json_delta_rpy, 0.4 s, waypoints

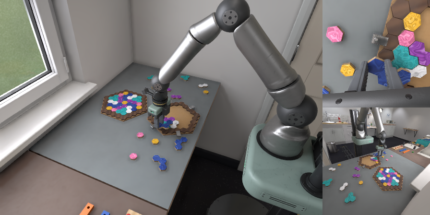R 534 7 56, 0 0 -100, -19 -98 0, 28. Base. Camera 241 709 748, 30 -73 -62, -92 -40 3

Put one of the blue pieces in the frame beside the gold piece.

{"arm": {"position": {"x": 39.5, "y": -91.8, "z": -5.0}, "rotation": {"roll": -0.4, "pitch": 0.1, "yaw": -38.7}, "grip": 0.17}, "base": {"forward": -0.2, "left": 0.0, "turn_left": 0.0}}
